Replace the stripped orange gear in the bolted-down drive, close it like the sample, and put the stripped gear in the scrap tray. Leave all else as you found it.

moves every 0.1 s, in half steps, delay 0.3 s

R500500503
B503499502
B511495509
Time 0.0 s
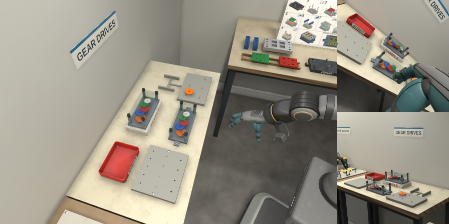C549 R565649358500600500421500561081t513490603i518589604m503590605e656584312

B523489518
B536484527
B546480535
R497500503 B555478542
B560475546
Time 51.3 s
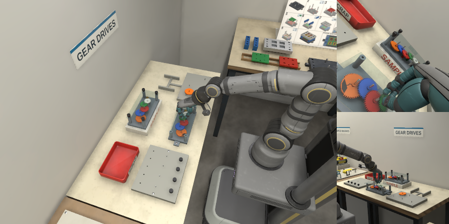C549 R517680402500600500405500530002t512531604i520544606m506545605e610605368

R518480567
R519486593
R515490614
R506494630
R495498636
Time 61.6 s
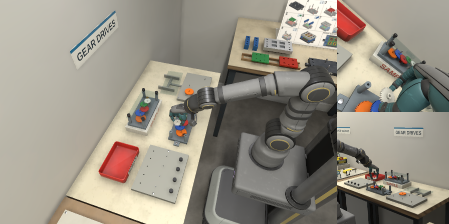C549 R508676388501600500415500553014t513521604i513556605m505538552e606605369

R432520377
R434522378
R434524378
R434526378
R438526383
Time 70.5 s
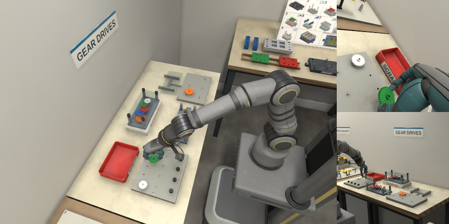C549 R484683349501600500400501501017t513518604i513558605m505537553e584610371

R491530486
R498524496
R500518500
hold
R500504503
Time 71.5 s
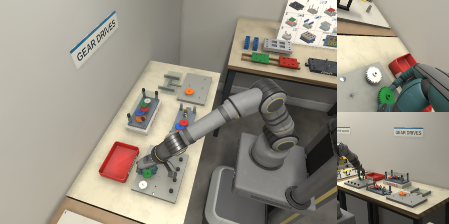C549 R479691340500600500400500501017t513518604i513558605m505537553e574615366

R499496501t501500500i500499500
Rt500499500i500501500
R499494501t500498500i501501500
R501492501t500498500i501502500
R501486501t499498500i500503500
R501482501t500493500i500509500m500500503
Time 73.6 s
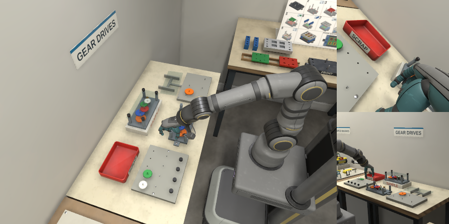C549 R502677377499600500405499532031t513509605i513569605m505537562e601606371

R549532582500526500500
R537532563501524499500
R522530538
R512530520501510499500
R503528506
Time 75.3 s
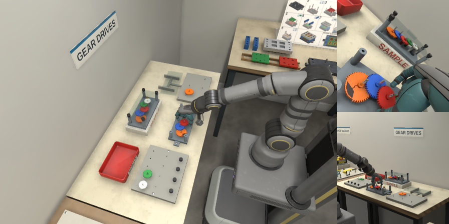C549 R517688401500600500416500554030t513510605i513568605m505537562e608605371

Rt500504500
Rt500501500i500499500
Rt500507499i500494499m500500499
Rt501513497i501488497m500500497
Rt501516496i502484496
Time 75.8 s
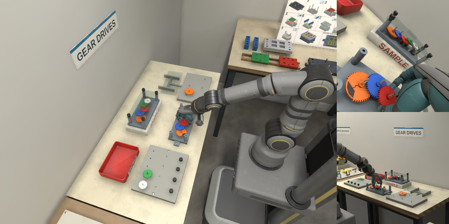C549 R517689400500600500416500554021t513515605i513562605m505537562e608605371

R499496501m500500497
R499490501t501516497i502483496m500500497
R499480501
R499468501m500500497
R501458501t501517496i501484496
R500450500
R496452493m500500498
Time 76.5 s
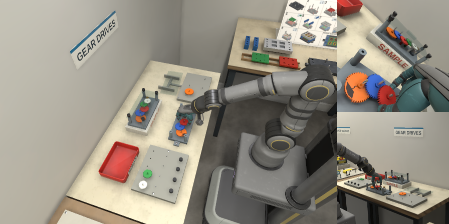C549 R517688400500600500416500554019t513517604i514560605m505537557e608605371

R485460481
R471470461
R456478439m500501499
R440486418
R430492400
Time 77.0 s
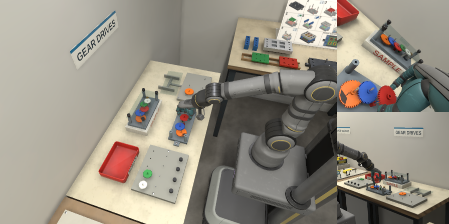C549 R516679400500600500416500554019t513517604i513560605m505537554e612605370

R423500390
R420510384
R418522383
R420532384
R423538390
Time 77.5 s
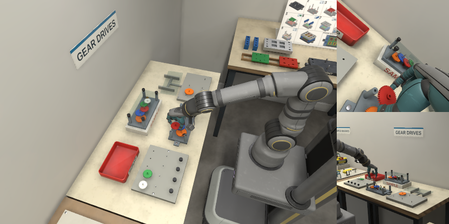C549 R505676384500600500416500554020t513517604i513560605m505538553e604606370

R430540400
R442538416
R456538436
R469536457
R484534476
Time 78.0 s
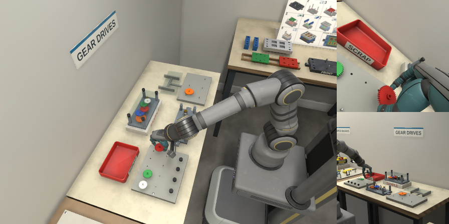C549 R489682361501600500416500554020t513517604i513560605m505538553e584610369

R494528492499500501500
R499522499
R500514503
hold
hold
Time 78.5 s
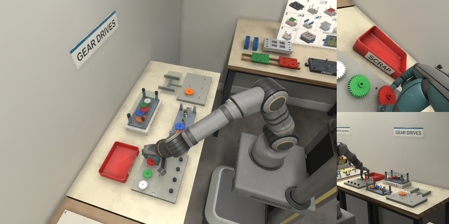C549 R483689352500600500416500554020t513517604i513560605m505538553e575614367

hold
hold
Rt500508499i501492499
Rt500499500i500499500
R500496500i500501500
R499494501t500498500i500501500
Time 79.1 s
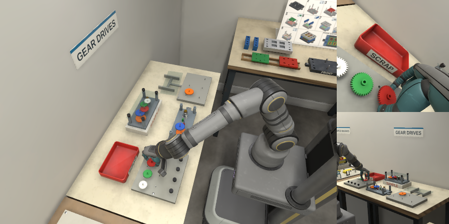C549 R483691352500600500416500554020t513517604i513560605m505538553e575614367

R499490501t500499500i500502500
R500486503t500498500i500503500
R501482501t500492500i500509500m500499503
R503478503500498500500t500493500m500500505
R509474514500492500500t500495500m500500505
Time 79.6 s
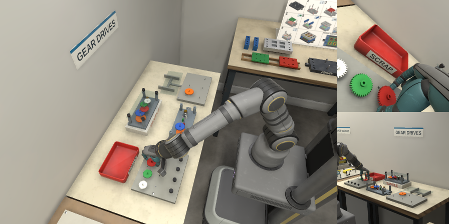C549 R483690352500600500416500554024t513514605i512563606m505538553e575614367

R518470528500484500500m500500505
R531468549500478500500m500500504
R543468566500474500500m500499504
R554468585500474500500
R563470599500474500500
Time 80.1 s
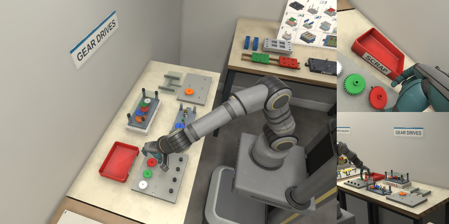C549 R485685354500600500413500549034t512508605i512571606m505537559e578613368

R569472607500474500500
R572478610500474500500
R573482612501474499500
R572490610501474499500
R565508600501474499500
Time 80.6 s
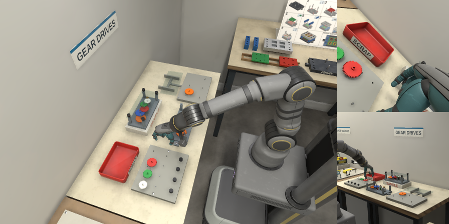C549 R496679371500600500406500533034t512507605i512571606m505536563e594607371

R554526585500474500500
R540538566500474500500
R528542546500474500500
R515540528
R509536514
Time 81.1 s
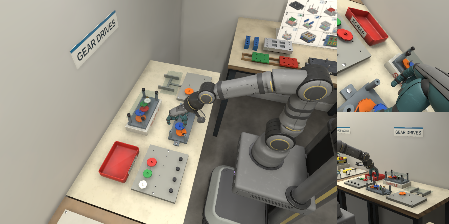C549 R509680391500600500401500516034t512507605i512571606m505536563e606605370

R503530506501496499500
R501526501
R499520501
R499514501
hold
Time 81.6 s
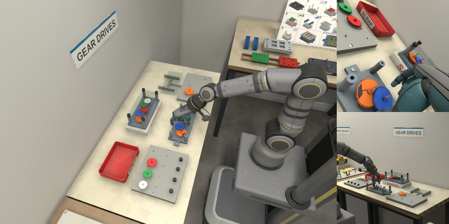C549 R512687396500600500400500506034t512507605i512571606m505536563e604605372

R500504500
hold
hold
hold
Rt500503500i500498500
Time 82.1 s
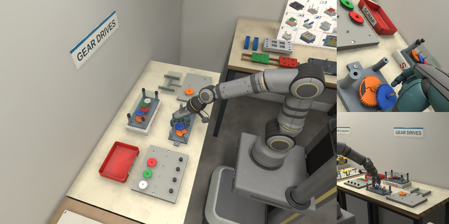C549 R512690396500600500400500506034t512507605i512571606m505536563e603606373

Rt500505500i500496500
hold
Rt500504500i500496500
R499500501t500504500i500495500
Rt500504500i500495500
Rt500504500i500494500
Rt500500499i500498500
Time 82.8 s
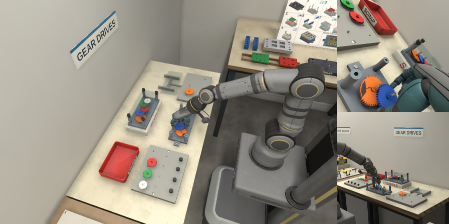C549 R512690396500600500400500506027t513512605i512567606m505536563e603606373

Rt500506499i501493499m500500499
Rt501513498i502487497m500500497
R499498501t501517497i502483496
R499494501m500500497
R499488501t502518496i502484496m500500497
R500480500
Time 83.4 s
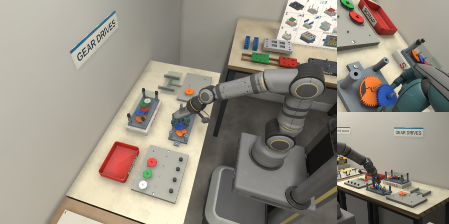C549 R512690396500600500400500506023t513514604i513562605m505536561e603606373

R500474500t501517497m500500497
R500464500
R499458501
R499454501m500500498
R497456500
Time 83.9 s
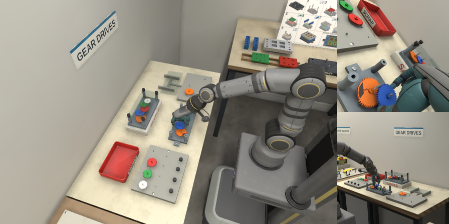C549 R512687396500600500400500506022t513515604i513562605m505536557e604606373

R493462490
R483468478m500501498
R467476460
R451482442
R437490424
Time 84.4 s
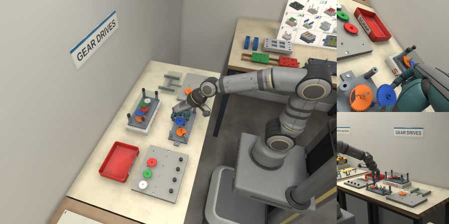C549 R512679395500600500400500506022t513515604i513562605m505536554e607605371

R429498412
R426514407
R427530408
R432544415499498501500
R440548426t502517496
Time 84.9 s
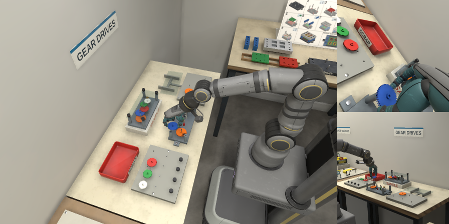C549 R502676384501600500400501506023t513515604i513562605m505537553e602606372

R455548443
R469544460
R483540478
R491534492
R496526499
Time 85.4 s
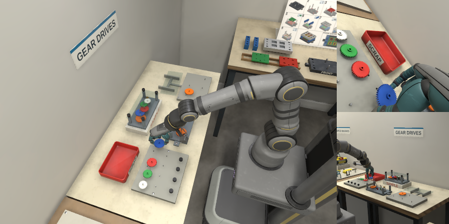C549 R489683367501600500400501505022t513515604i513562605m505537553e589608372

R499518501
hold
hold
hold
hold
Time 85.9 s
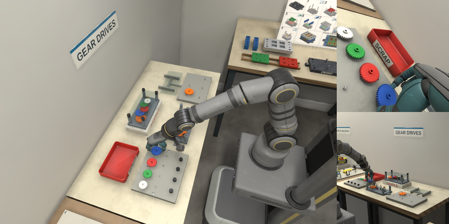C549 R487690364500600500400500505022t513515604i513562605m505537553e584610372

Rt501509499i500492499
R500498500t500500501i500499500
R500496500t500499500i500501500
Rt500499500i501501500
R500492503t500499499i500502500
R500488503t500498500i500503500
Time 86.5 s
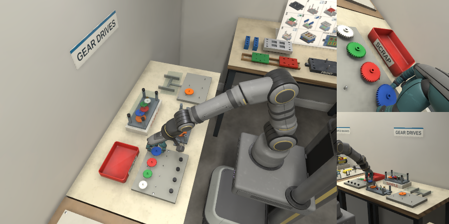C549 R487691364500600500400500505024t513513605i513563605m505537553e584610372

R500482503t500492500i500509500m500499503
R503476503500502500500t500493500i500508500m500500505
R512470511500506500500m500500506
R523466522500512500500m500500505
R542462540500516500500m500500505
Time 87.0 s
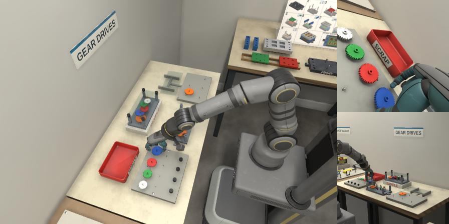C549 R487689364500600500400500505032t513509604i513569606m505537554e585610372

R559462557500518500500
R577460573500518500500
R588464584500518500500
R591476584500518500500
R585492579499518499500
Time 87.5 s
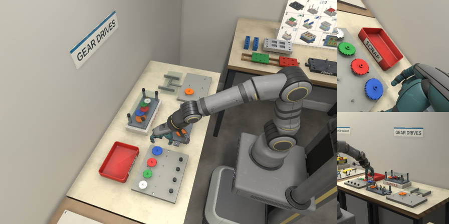C549 R494682371500600500401500514037t513505604i513573605m505537562e592607372

R571508565499516499500
R553520551500516497500
R532528530501512499500
R516534515
R503540506
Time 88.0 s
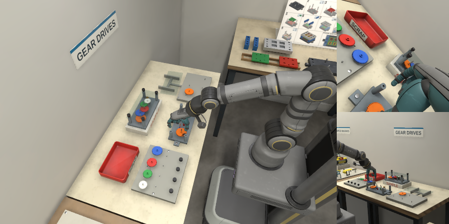C549 R511679386499600499403499526037t513505604i513573605m505537562e609605370

R500544503
R499542501
R499536501
R499528501
R499520501
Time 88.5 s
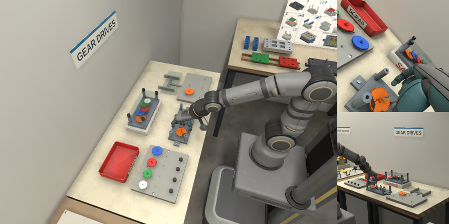C549 R513686389500600500404500530037t513505604i513573605m505537562e609605370

hold
hold
hold
hold
Rt500506500i500495500
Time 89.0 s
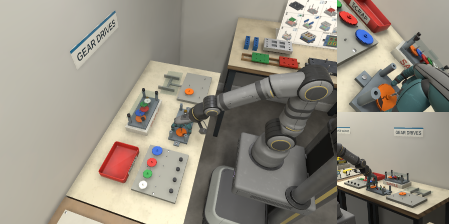C549 R513691388500600500405500530037t513505604i513573605m505537562e606605371

R501502501
Rt500506500
Rt500505500i500495500
Ri500495500
Rt500499500i500498500
Rt500505500i500495500
Rt501512499i501489499m500500497
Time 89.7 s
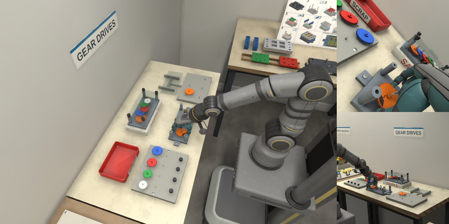C549 R514691389500600500404500530029t513511604i513567606m505537562e606605371

Rt501518497i501484497
hold
R499496501t501518497i502483496m500500497
R499492501t500513498i501488498
R499482501t500508499i501492499m500500497
R500474500m500500497
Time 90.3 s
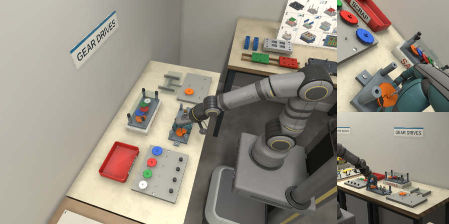C549 R514691389500600500404500530026t513513604i512565605m505537559e606605371

R500464500
R500456500t501509499m500500498
R499450501
R499450501
R491456497500496500500
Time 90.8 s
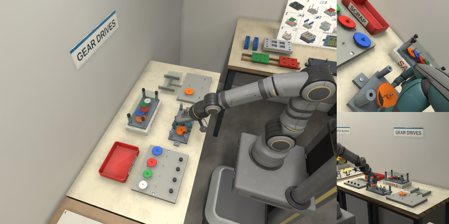C549 R514687389500600500405500530027t512512604i513565605m505537555e608605370

R477464492500490500500
R457474481500482500500
R434482470500478500500
R411490460500476500500
R394494451500476500500
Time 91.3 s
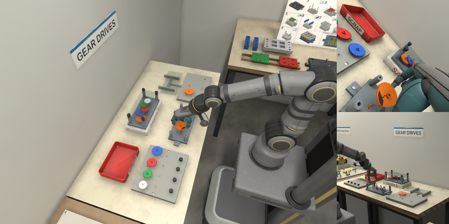C549 R512678388500600500404500527027t513512604i513565605m505537554e611605370

R383500446499476501500t501510499i501491499m500501499
R377502443499476501500t501512499i501489499
R374508443499478501500t501513498i501488498
R376510442499478501500t501515498i501486498m500500499
R376514442499476501500t501516497i501484497
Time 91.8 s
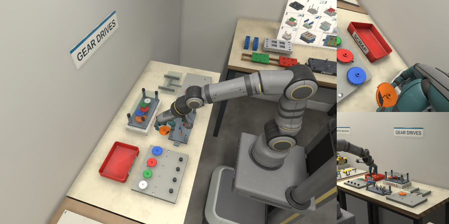C549 R493676379500600500401500511027t513512604i513565605m505537554e597606372

R377516443499476501500t502518497i502482497
R384518447499476501500
R399520456500478503500t501517497
R419522464500476503500
R440522473500476503500
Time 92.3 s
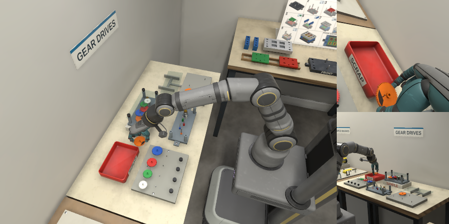C549 R469679367501600500400501495026t513513604i512565605m505538553e574615374

R460518484499480501500
Rt500512498i501488498
Rt500508499i500493499
R499500501
Ri501492499
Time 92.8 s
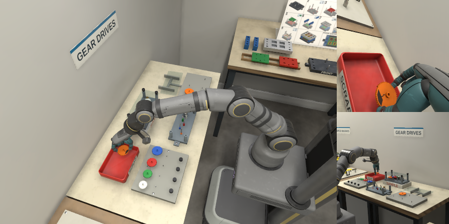C549 R454683361500600500402500479025t513513604i513565606m505538553e558628374

Rm500500501
R501502501
R500510500
R500520500
R500534500
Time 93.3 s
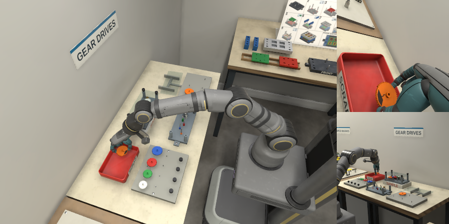C549 R454683361500600500402500478026t513513604i513565606m505538553e557630375

R501542501
R501542501
R500538503
R500528503
R500520503
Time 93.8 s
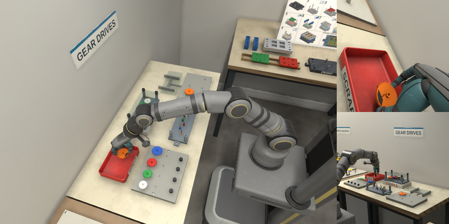C549 R454689361500600500402500478026t513513604i513565606m505538554e556630375

hold
R500504500
hold
hold
hold
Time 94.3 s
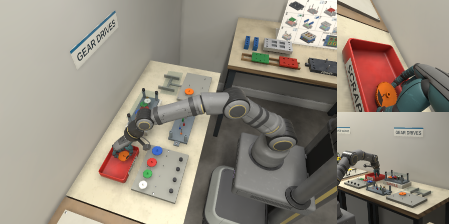C549 R454694361500600500402500478026t513513604i513565606m505538554e556632375

R501498501t500506499i500494499
R501496501t500502500i500498500
Rt500499500i500501500
R500494503t500499500i500501500
R500490503t500498500i500502500
R500486503t500498500i500502500
R500480500t500495500i500505500m500500501
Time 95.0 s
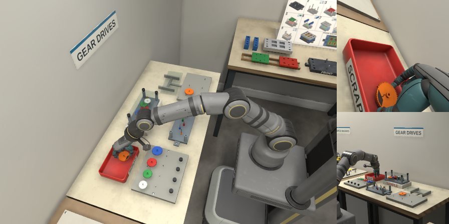C549 R454694361500600500402500478028t513512604i512566606m505538554e556631375

R501474501t500492500i500508500m500499504
R507464507500504500500m500499506
R517454517500508500500m500499506
R532444533500512500500m500500505
R546438550500514500500
